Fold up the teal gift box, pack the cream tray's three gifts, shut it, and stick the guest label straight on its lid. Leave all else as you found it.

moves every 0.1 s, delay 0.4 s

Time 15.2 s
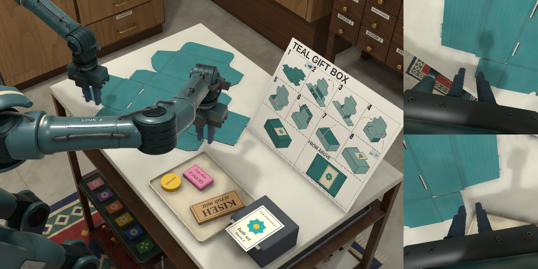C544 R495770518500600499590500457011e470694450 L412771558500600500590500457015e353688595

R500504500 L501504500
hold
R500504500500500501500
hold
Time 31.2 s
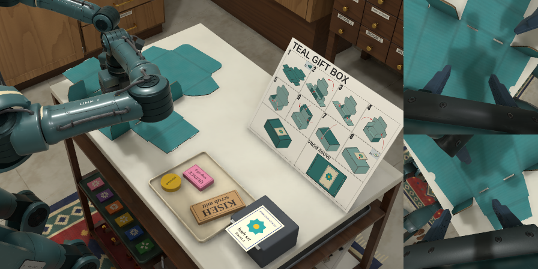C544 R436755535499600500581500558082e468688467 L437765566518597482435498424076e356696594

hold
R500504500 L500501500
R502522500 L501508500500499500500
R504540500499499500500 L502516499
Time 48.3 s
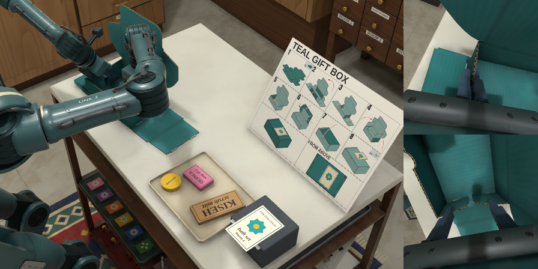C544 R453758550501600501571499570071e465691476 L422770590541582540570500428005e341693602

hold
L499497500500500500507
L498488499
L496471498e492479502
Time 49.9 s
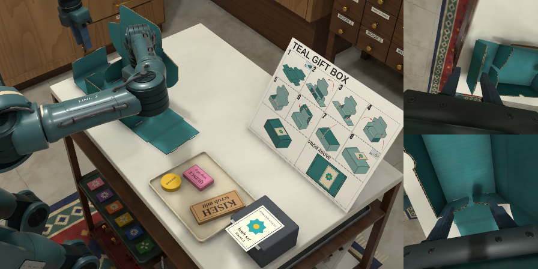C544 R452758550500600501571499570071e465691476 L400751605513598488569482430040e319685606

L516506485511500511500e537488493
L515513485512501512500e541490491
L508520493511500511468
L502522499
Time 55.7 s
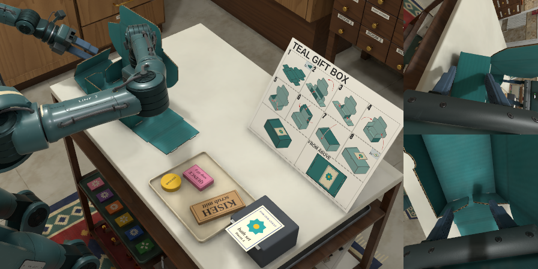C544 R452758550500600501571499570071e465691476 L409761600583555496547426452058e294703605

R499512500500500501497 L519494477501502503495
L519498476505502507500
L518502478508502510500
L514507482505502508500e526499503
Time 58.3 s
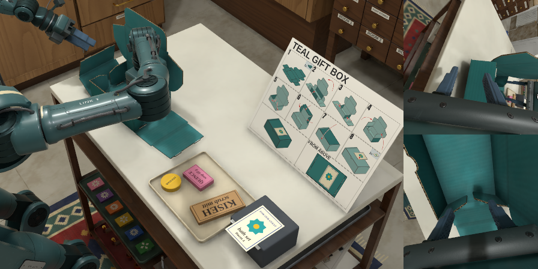C544 R455758547500600502571499571068e466691473 L405755606578562500552435445050e290701604

L501501500
hold
L502501499
R502513497 L508503491498500498500
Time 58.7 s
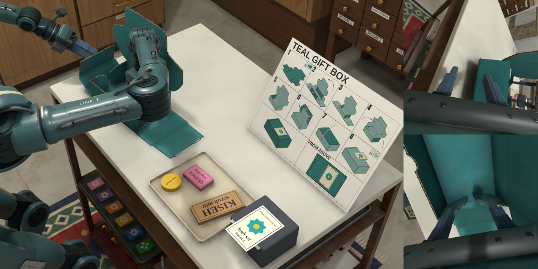C544 R455758547500600502571499571068e466691472 L406761605579561499551433446050e292703604

R502513498 L515504483496500496500
R501513498 L519503480495500495500
L519502482495499496503
L518500483497499497500
L517498483499500499500
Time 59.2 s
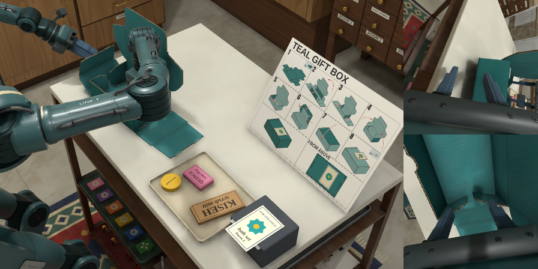C544 R455758547500600502571499570068e466691473 L408761602580560498550431447050e293705604

L517497483504501504500
L517496483508501509497
L516496484512500512500
L514498486514500513500e534494504
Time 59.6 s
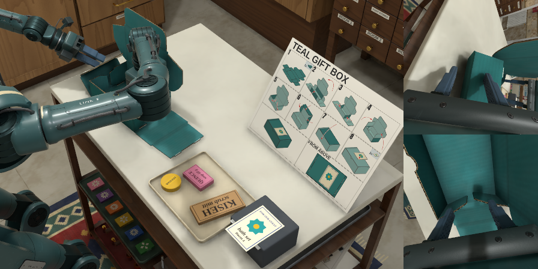C544 R455758547500600502571499570068e466691473 L415761594584555496546426451053e298711604

L509499492509500509500
L504500498
L501502501
L501502501500500500500
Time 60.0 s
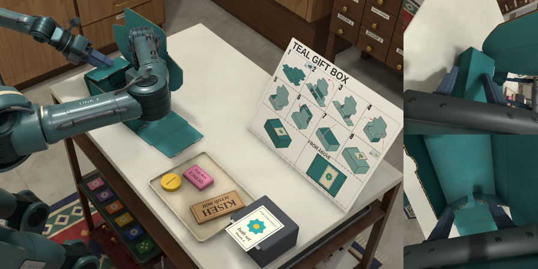C544 R455758547500600502571499570068e466691473 L422759587576565503554439442050e311711605

hold
hold
L506502495506500506496
L511503490513500512494
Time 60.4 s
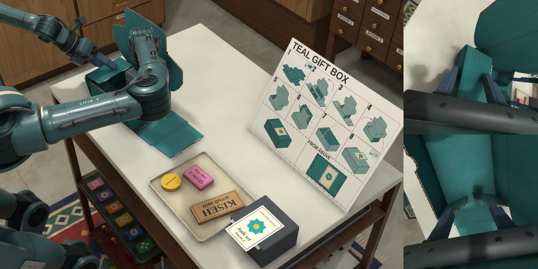C544 R455758547500600502571499570068e466691473 L423759586572569507557445439050e313710606

L512504490517500516500
L507506496518500517496
L504510500515500515500
L504513502512500512493
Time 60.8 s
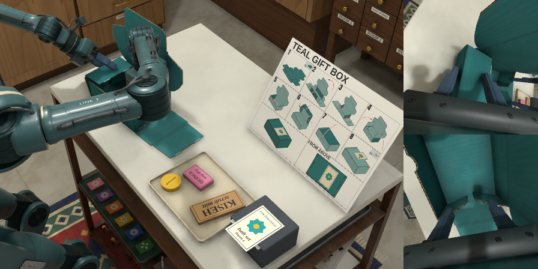C544 R455758547500600501571499570068e466691473 L424759585569572511560452436044e320709605

L504518504509500509500e521499494
L504521504506500507496e517502494
L504523505505500506500e515504494
L504523504505501505490
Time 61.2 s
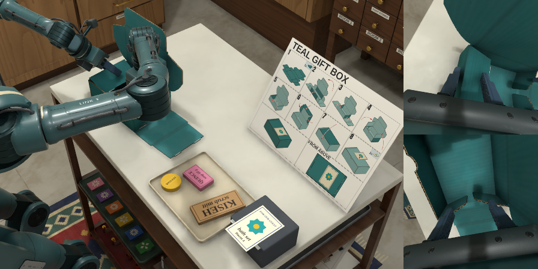C544 R455758547500600501571499570068e466691473 L426761583551581529568483429037e334707603

L502516505503501503477
L499512504
R501513499 L499510503
L500507502
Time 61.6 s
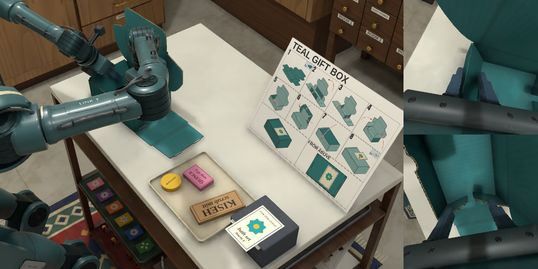C544 R455758547500600501571499570069e466691473 L427768585543582539569498428028e340707601

hold
hold
hold
L501512501
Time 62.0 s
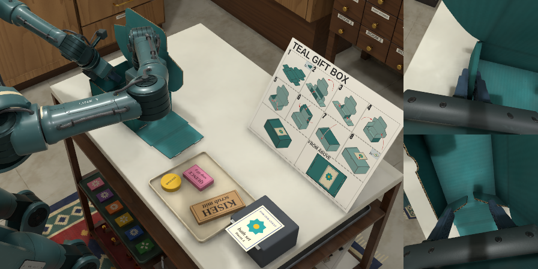C544 R455758547500600501571499570069e466691473 L426770587543582539568499427010e339708601

L501517501
L501521501
L501524501
L500524501
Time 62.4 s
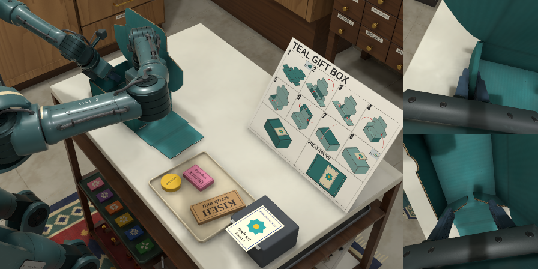C544 R455758547500600501571499570069e466691473 L426770587543582539568499427009e339708601

L500524500
L500524500
hold
hold
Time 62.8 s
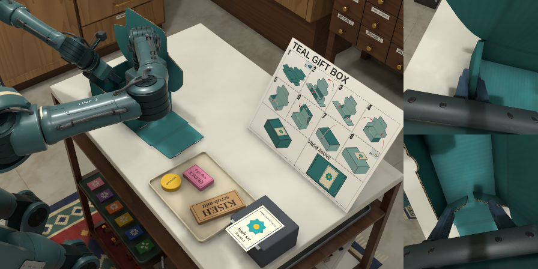C544 R455758547500600501571499570069e466692473 L426771587543581540568500427009e339709601

hold
hold
hold
hold
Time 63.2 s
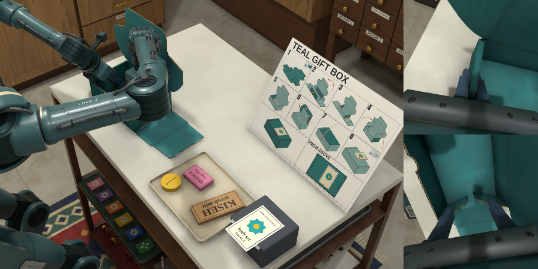C544 R455758547500600501571499570068e466692473 L426772587543581540568500427009e339709601

L500523501
L500524501
hold
hold
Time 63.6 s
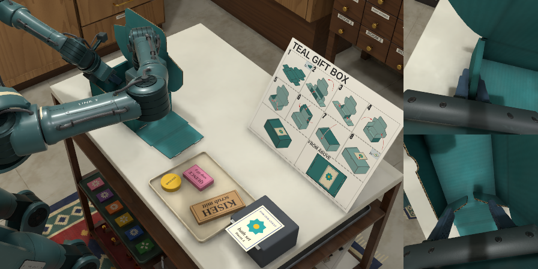C544 R455758547500600501571499570068e466692473 L426772587543581540568500427009e339710601

hold
hold
hold
hold
hold
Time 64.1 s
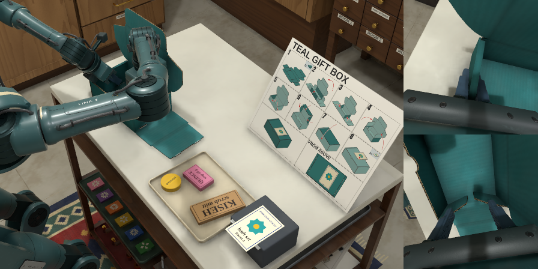C544 R455758547500600501571499570068e466692473 L426773587542581540568500427009e339710601

hold
hold
R503490490 L501517501
R507471480498502501460 L501511501
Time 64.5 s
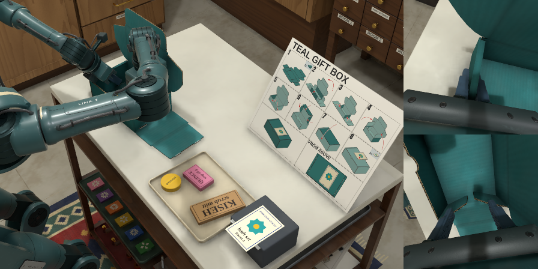C544 R455758547500600501571499570068e466692473 L426773587542581540568500427009e339710601

R518471473500513500460e507482470 L501510501
R528488468500525500460
R533501467499535500460
R534504468499541500460
R532505469500543500460
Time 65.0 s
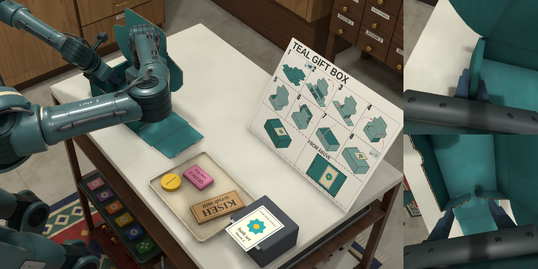C544 R457751541500600500574500568063e468687465 L426773587542582539568500427009e339710601

R532506469500543500500e501500469
R532511471499543500500
R530518476499543500500
R522530486500543500500
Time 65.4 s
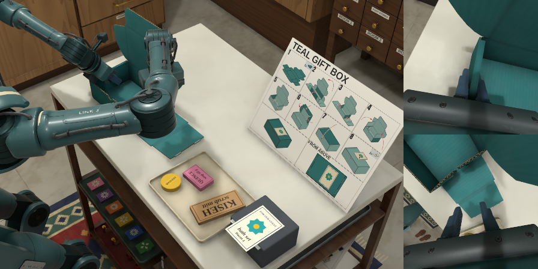C544 R470750528500600500598500522027e470688451 L426773587542582539568500427009e339710601

R515538496500541500500
R509538501500531500500e501512509
R506531503500518500500
R503518503500508500500
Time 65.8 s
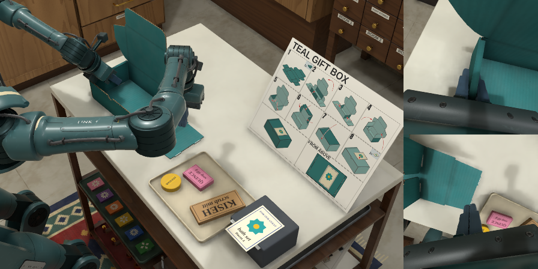C544 R483755516500600500592500460000e470690443 L426773587542582539568500427009e339710601

hold
hold
hold
hold
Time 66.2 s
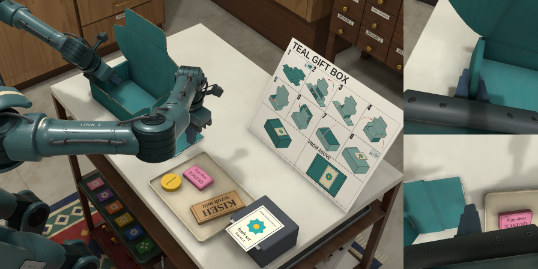C544 R486769516500600500569500428000e470695446 L426773587542582539568500427009e339710601

hold
R502502501
hold
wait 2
R501510500500501500500
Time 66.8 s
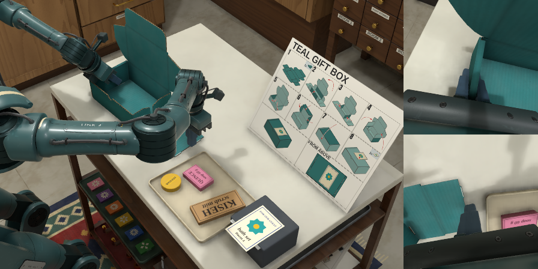C544 R486770516500600500569500427000e470695446 L426773587542582539568500427009e339710601

R501518499
R501517499499501500500
R501510501
R498505503
R496503505
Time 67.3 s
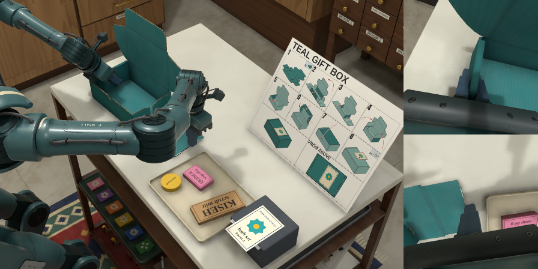C544 R486772516500600500568500427000e470696446 L426773587542582539568500427009e339710601

R495502506
R495501506
R496497505
R496491505
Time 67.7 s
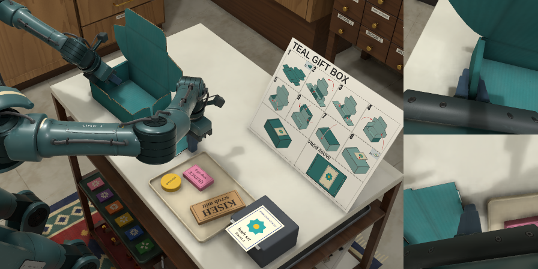C544 R486775516500600500567500426000e470697447 L426773587542582539568500427009e339710601

R495485507502499502500
R494483508504500504500
R492483510507500506500
R491484511509500508500
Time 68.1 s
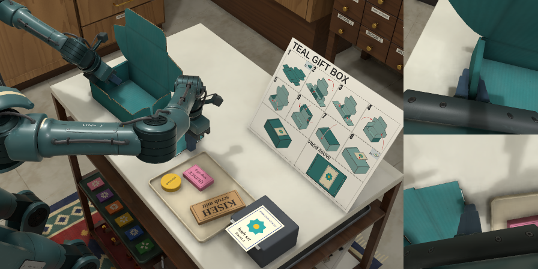C544 R485775517501600499567499426000e470697448 L426773587542582539568500427009e339710601

R490486513509500509500
R489488513508499508500
R489491514506499506500e500497499
R488494514505500504500
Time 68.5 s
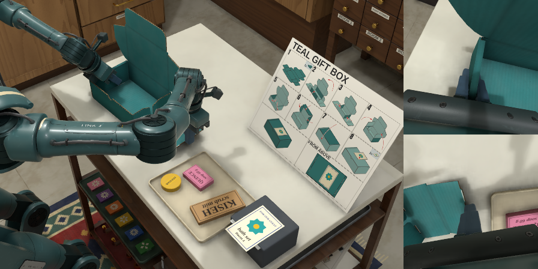C544 R484767519496600505567506426000e470695444 L426773587542582539568500427009e339710601

R488498515507501506500
R488501515510500510500
R489504514511500511500
R489507514511500510500
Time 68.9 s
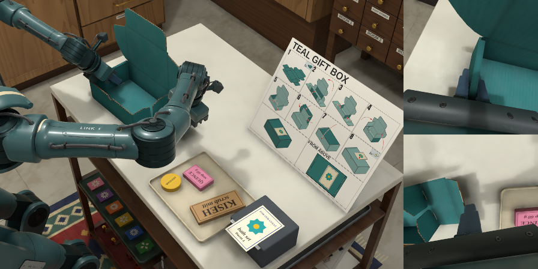C544 R480762523487598514567520428000e470694444 L426773587542582539568500427009e339709601

R492519510508500507500
R498528504505501503514
R502517501508504499500
R503498501514507496528
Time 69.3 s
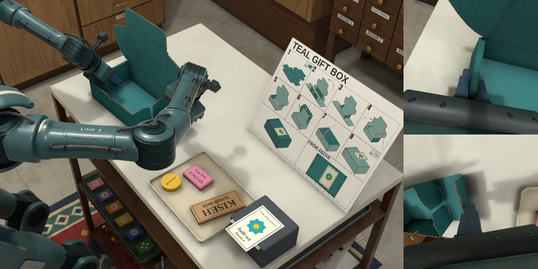C544 R475762529475593527563537432000e470698442 L426773587542582539568500427009e339709601

R501487503519509496500
R499486506521510497524
R497488509522511499500e493500472
R495491511522512500518e493502477
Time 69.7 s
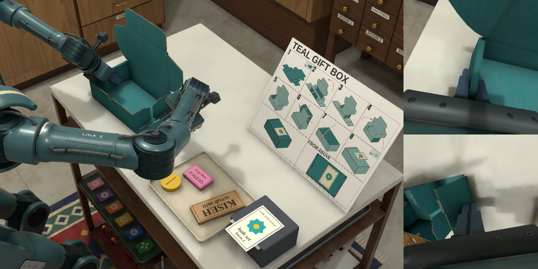C544 R474768530473588539559547435014e469702436 L426773587542582539568500427009e339709601

R493494513521511502500
R492497513518510504500
R495499509511506503500
hold
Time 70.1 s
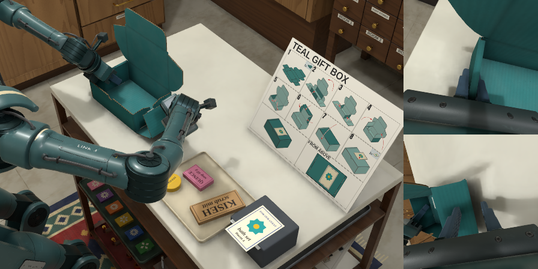C544 R473763533485572567552564443046e466703424 L426773587542582539568500427009e339710601

hold
hold
R499504503501496506500
R497505506504491512500
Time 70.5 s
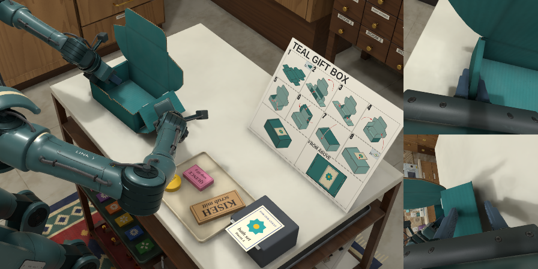C544 R470761537492556583543577453054e465705421 L426773587542582539568500427009e339710601

R496505507505489515496
R493502510502487513500
R490500512497486509500
R489498514493491502500
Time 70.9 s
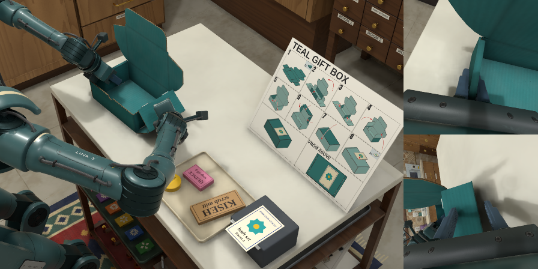C544 R470761537486554583541580455054e464709422 L426773587542582539568500427009e339710601

R491497513490497494500
R492495512488503486500
R493494511488507482500
R496495508493506487500
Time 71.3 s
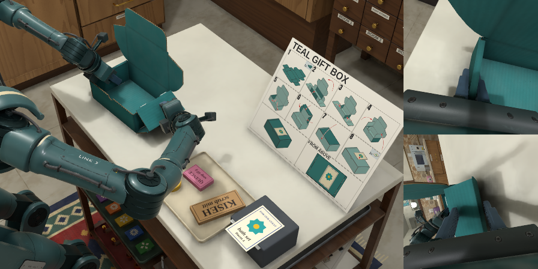C544 R466761541462549578535586463050e465714429 L426773587542582539568500427009e339710601

hold
hold
hold
R498500505496503491500
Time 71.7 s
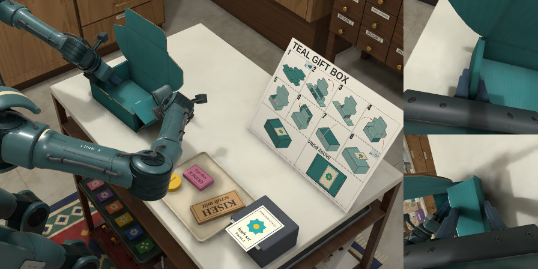C544 R462759545478567571548571448051e468704434 L426773587542582539568500427009e339710601

R495498508492505482500
R493497510493506480496
R495499509496506483500
R495500508498506485500
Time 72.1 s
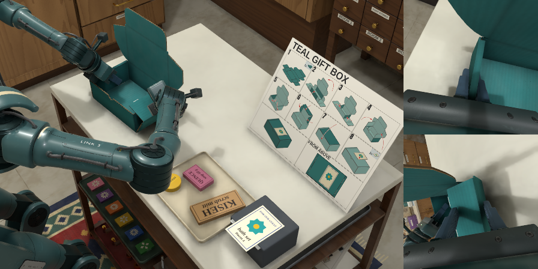C544 R463759545480569570549569446050e469702435 L426773587542582539568500427009e339710601

R495501508499505486500
R495502507495504486500
R497505506488502484500e500494535
R500508505484500484494e499489539
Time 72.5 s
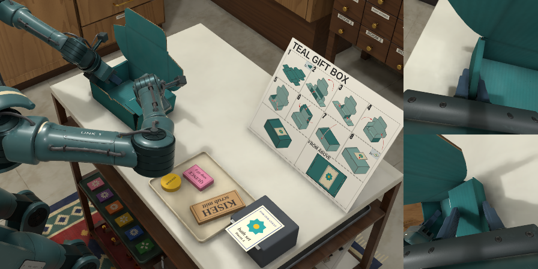C544 R460758549506576565560549437047e470699442 L426773587542582539569500427009e339710601

R503512503486500487500
R504516502489500491492
R506520501491500494500
R505523503493499495495
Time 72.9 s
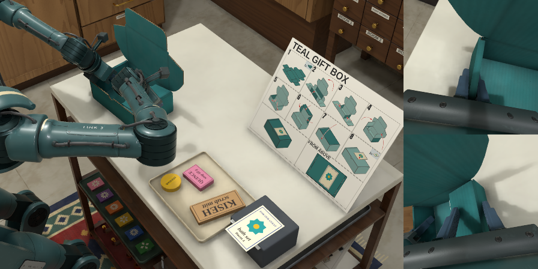C544 R458759551527579556566527430046e470697454 L426773587542582539569500427009e339709601

R506524502494499495500
R505520501495499497490
R506513498497500499477
R505510498
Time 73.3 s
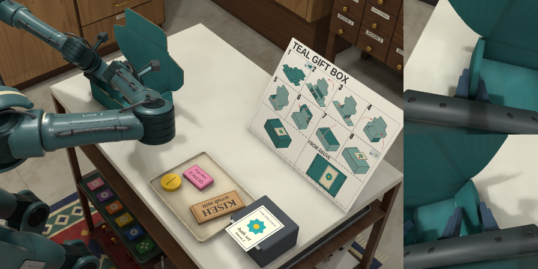C544 R460764552539582543568507427032e469698463 L426773587542582539569500427009e340709601

R504509499
hold
R502507501
hold
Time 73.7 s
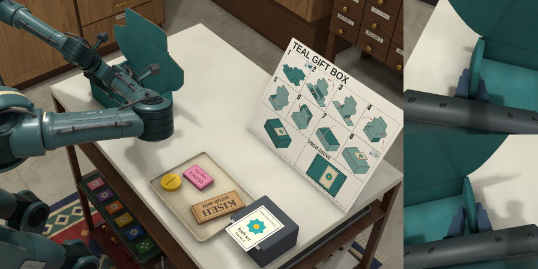C544 R462768551542582539568500427014e468699464 L426773587541582540569500427009e340709601

hold
R502511501
R502516501e499503504
R502520501
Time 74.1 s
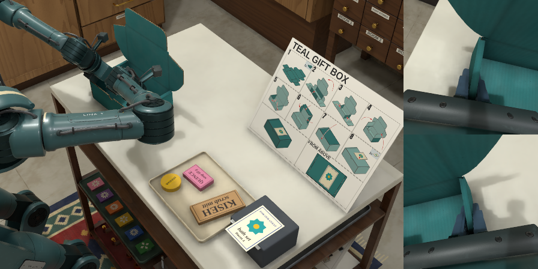C544 R462769550542582540569500427010e469700464 L426773587542582540569500427009e340710601

R501523501
R500524500 L500510500500500500500
R500524500
hold
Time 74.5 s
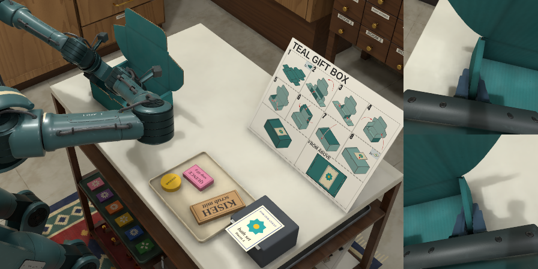C544 R463769550542581540569500427009e468699464 L426773587542582539569500427009e340710601

hold
hold
hold
R500511500500500501521 L502505501500500500521
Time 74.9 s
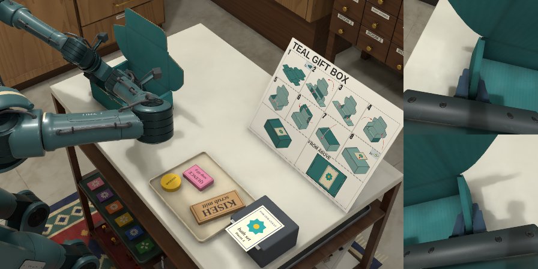C544 R463771551543581540569500427010e468700464 L426773587542582540569500427009e340710601

R500503500 L503502501
R500500500 L503501502
R501495501 L502497502
R501475501 L501479502e499486503
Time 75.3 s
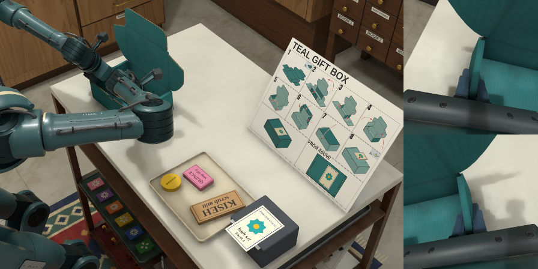C544 R463771551542582539569500427010e468700464 L426773587542582539569500427009e340710601

R502452498500501499500 L499456501e498474505
R506445486499502502500 L492446501500500500500
R513455472497503505540e503473469 L482451503498499501500
R521476458495505507540 L467465507497498502500
